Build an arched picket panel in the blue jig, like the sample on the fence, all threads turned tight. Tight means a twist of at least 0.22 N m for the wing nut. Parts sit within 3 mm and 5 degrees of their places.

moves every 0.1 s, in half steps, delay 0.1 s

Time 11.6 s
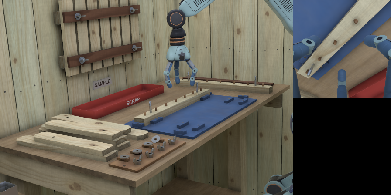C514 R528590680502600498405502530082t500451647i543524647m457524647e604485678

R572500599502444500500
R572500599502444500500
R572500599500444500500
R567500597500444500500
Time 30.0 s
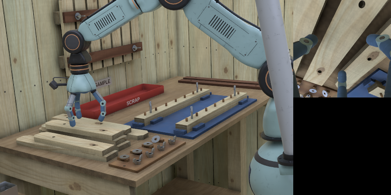C514 R440598590500600499554501584091t500446647i547527647m454527647e519503573

hold
R498512500
R496524502
R498532502
R500528500t500505500i496498500m504497500
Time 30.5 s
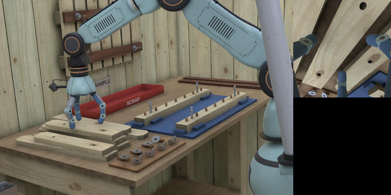C514 R440601590499600499554501584091t500446647i547527647m454527647e517505573

R500516500
R500506500t500505500i496498500m504497500
Rt500501500i500500499m501500500
Rt500504500i495497500m506497500
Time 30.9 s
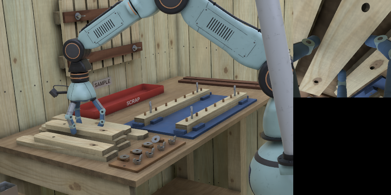C514 R440604590499600499554501584082t500451647i543525647m457524647e517506573

Rt500509499i488493498m512493498
Rt500515498i482489497m518490497
Rt500512498i487492497m512492497
Rt500517497i491491498m509491498
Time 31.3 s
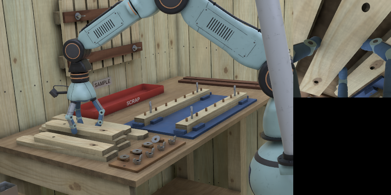C514 R440604590499600499554501584066t500454647i532522645m469522645e517506573

Rt500519496i494490498m506490498
Ri494489498m506489498
R500498500t500517497i495488498m506488498
R500494500i495487498m505487498
R500478500
R502460502
R513440511i496487498m504487498
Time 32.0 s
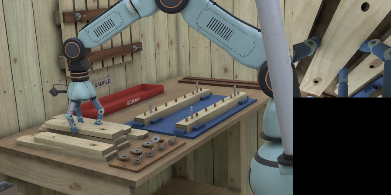C514 R440601590500600499554501584065t500453647i531521645m469521646e518504573

R528430524
R556440546i497487498m503487498
R581458566500502500500
R592478577i498488498m502487498
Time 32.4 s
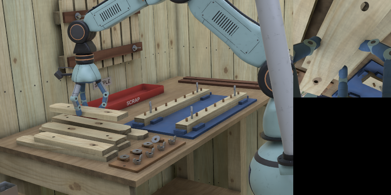C514 R449588598499600499554502584065t500453647i532520646m469520646e529494575

R598492581
R600498583
R598498583i499487498
R600498583
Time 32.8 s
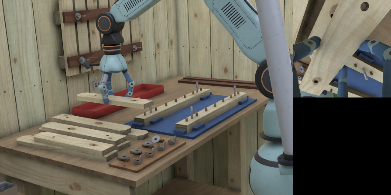C514 R470587616499600499555502584065t500453647i532520646m469520646e541487579

R600500581500502498500
R600500581
R598498581
R598498583
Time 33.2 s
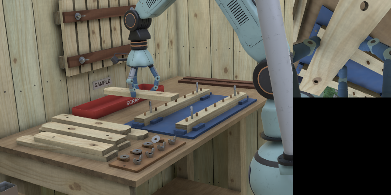C514 R493587634499600498556502583065t500452647i532520646m469520646e549484583

R596500583
R598500583500502500500
R600500583
R598500581
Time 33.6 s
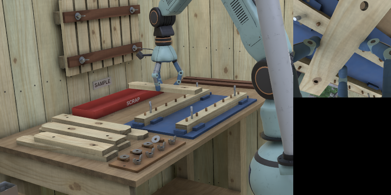C514 R514587653498600498556503583065t500452647i532520646m469520646e555484590

R600500583
R598498581
R598500581
R598500581502502498500
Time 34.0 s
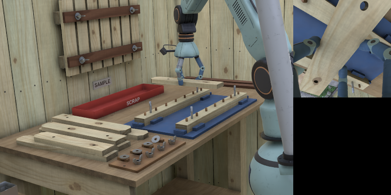C514 R536586671499600498556503583065t500452647i532520646m469520646e561487599

R598500581
R598500581
R594504577
R573526561
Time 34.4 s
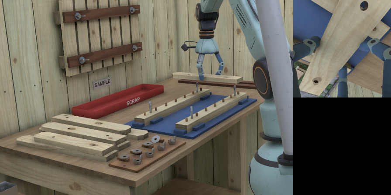C514 R558587689499600498557502582065t500452647i532520646m469520646e568494612

R547546539
R523552518
R504544504
R498528498
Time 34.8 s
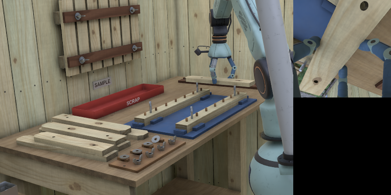C514 R567596697499600498557502582065t500452647i532520646m469520646e570500619

hold
hold
R500498500
hold
R498500496500502500500
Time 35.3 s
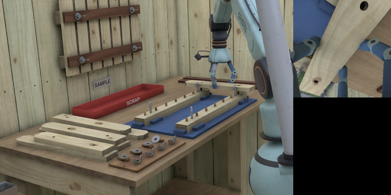C514 R567598697500600499557501582065t500452647i532520646m469520646e570500619

R493502492
R493504492
R496504496
R500506500
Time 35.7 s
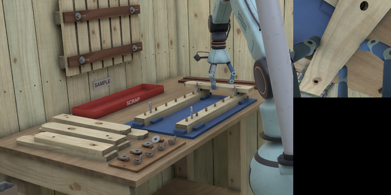C514 R566599695500600499558501582065t500452647i532520646m469520646e570500618

R500508500
R500510500
R500510500
R500510500
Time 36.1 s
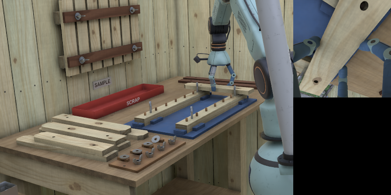C514 R566602695500600499558501582065t500452647i532520646m469520646e569500619

R500510500
R500508500
hold
hold
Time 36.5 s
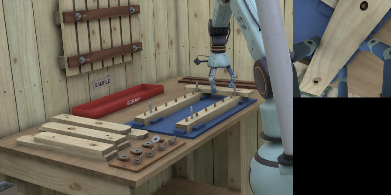C514 R566603696500600499558501582066t500452647i532521646m469521646e569501620

Rt500517497i496493499m503492498
Rt500508499i499496499m501496499
Rt500499500i501500500m499500500
Rt500497500i503501500m498501500
Rt500497500m497501500
Rt500499500
hold
R500490500t500502500
R500474500i503501500m498501500
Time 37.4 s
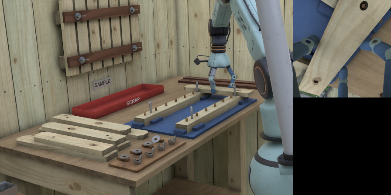C514 R566603695500600499558501582072t500449647i534522646m467522646e569501620

R491456493t500497500i511505501m488506501
R479442484i511505501m488505501
R453450463t500496500
R423468442i504502500m495501500
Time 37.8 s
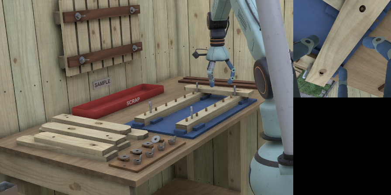C514 R563593693500600499558501582087t500447647i544526647m457526647e568495613

R406486427i502501500
R404496423
R404500423
R402500423
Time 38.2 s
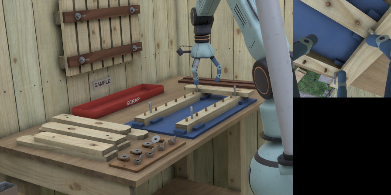C514 R542590676500600499558501582091t500446647i546527647m454527647e560488601

R402500423
R402500423
R402500423
R404500425
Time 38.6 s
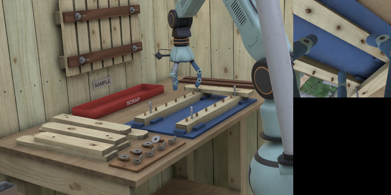C514 R521590659500600499558501582091t500446647i546527647m454527647e554485592

R402500423
R402500421
R400500421
R402500423
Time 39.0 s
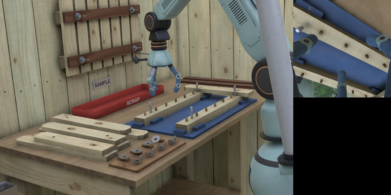C514 R500590642500600499558501582091t500446647i546527647m454527647e548485585

R402500423
R402500423
R402500423
R402500423
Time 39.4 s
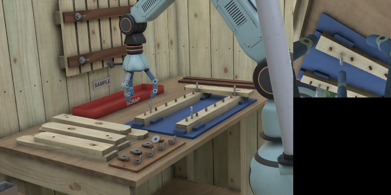C514 R478590624500600499558501582091t500446647i546527647m454527647e540488581

R402502421
R402502421
R402504423
R404506427
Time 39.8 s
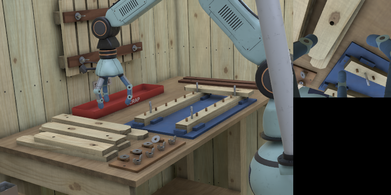C514 R456590607500600499558501582091t500446647i546527647m454527647e529495577

R417522436
R436542449
R459550467
R481546483
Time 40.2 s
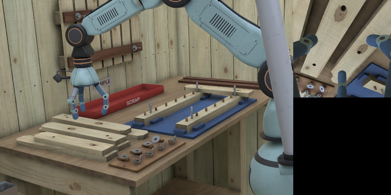C514 R440596594500600499558501582091t500446647i546527647m454527647e518505574

R496530496
R500512500
hold
hold
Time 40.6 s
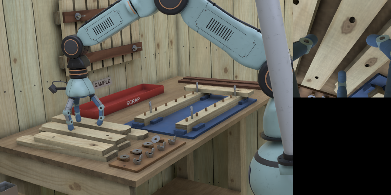C514 R438602593499600499558502582091t500446647i546527647m454527647e517507574

R500514500
R500528500
R500530500
R500526500t500505500i496497500m504498500
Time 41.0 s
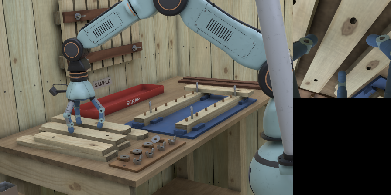C514 R438605593499600498558502582091t500446647i546527647m454527647e515508575

R502516500
Rt500505500i496497500m504498500
Rt500501500i499500500m501499500
Rt500505499i494497499m506496499
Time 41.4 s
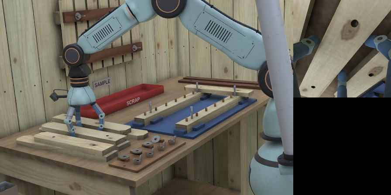C514 R439608593499600499558502582082t500451647i542524647m457525647e515509575

Rt500503500i498499500m503498500
Rt500505499i493496499m506496499
Rt500509499i490494499m510494499
Rt500512498i487492497m513492497
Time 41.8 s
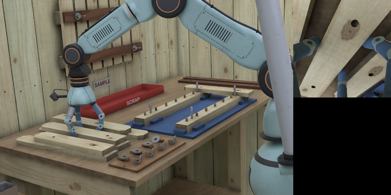C514 R439608593499600499558502582073t500453646i537523646m462523646e515509575

Rt500514498i488491497m513491497
Rt500515498i492491498m508491498
R500498500t500518497i488489497m512490497
R500494500
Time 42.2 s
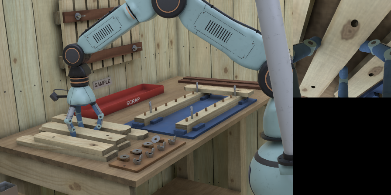C514 R439608593499600498558502582064t500454646i530521645m470522645e515509575

R498480500
R500464502
R508444503i494489498m505489498
R521428510
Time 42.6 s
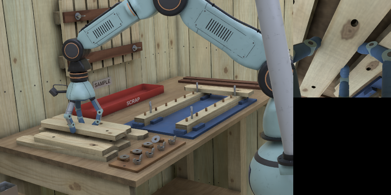C514 R439601593499600499558502582060t500454646i526521645m473522645e517506574

R548426525
R573432539
R592456545i495488497m505488497
R604478552
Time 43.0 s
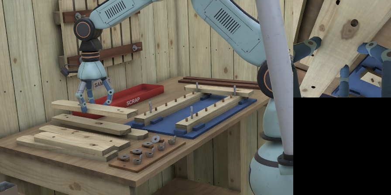C514 R454587600499600499558502582060t500454646i526521645m473521645e530493575

R608490554
R608496554i496488497m504488498
R608498554
R606498554
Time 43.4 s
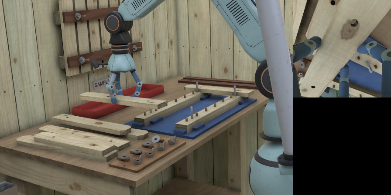C514 R478586613498600498558502582060t500453647i526521645m473521645e545484576

R608498554i493490497m507491497
R608500554
R606500552
R602504553
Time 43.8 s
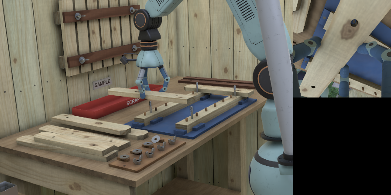C514 R502587625498600498558502582060t500454647i526521645m474521645e556479575

R575524539
R546546523
R519552511
R506544504
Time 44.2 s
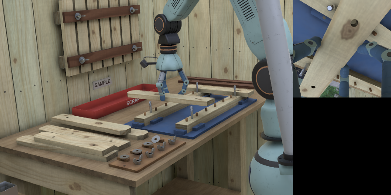C514 R513595631499600498558502582060t500454647i526521645m474521645e556479579

R500524500
hold
Rm506489498
hold
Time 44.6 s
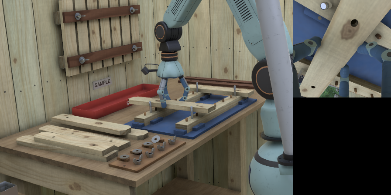C514 R513598631499600499558502582060t500454647i526521645m474521645e555480580

hold
R498500496
R497504492502500502500
R497504490
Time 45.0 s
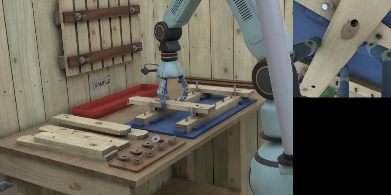C514 R513599630499600499558501582060t500454647i526521645m474521645e555480580

R497504492
R498506496
R498508500
R500508500
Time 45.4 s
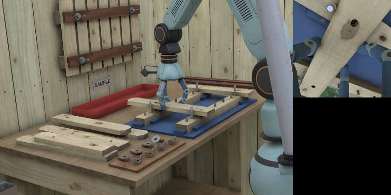C514 R512600629499600500558501582060t500454647i526521645m474521645e555480580

R500508500
R500510500
R500510500
R500510500i494489497m505488497
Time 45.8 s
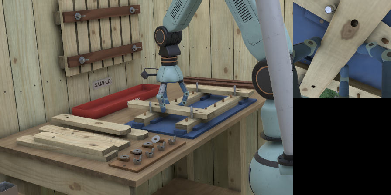C514 R512602629499600500558501582060t500454647i526521645m474521645e554481581

hold
R500502500
hold
Ri493490497m506491497
Rt500516498i494493498m506493498
Rt500506499i498496499m502497499
Rt500499500i501500500m499500500
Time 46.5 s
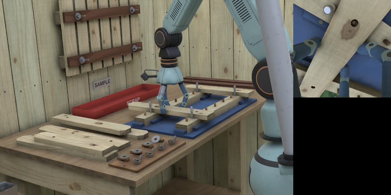C514 R512603629499600500558501582062t500452647i526522645m474522645e553481581

Rt500497500i503501500m497500500
Rt500497500m497500500
hold
Rm498500500
R500488500
R500472498t500499500i505502500m496502500
R489452491t500494500i516506501m485506501
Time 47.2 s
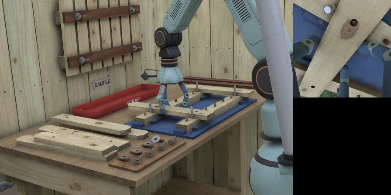C514 R512601629498600500558501582066t500450647i528523645m471523645e555480580

R472440480t500496500i516505501m484505501
R445452458t500498500i513503501m487503501
R419474438
R402490429
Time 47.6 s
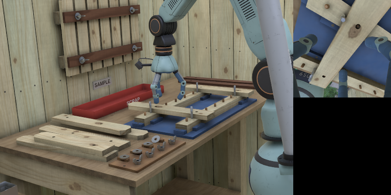C514 R504591622498600500558501582090t500446647i545528646m455527646e555478574

R398498425498498500500
R398502423i501499500m499500500
R398502421
R396502422
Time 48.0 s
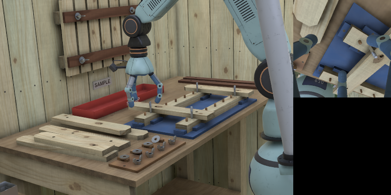C514 R482590605499600500557501582091t500446647i546527647m454527646e546482573

R396502422
R398502423500498500500
R398502423
R398504423
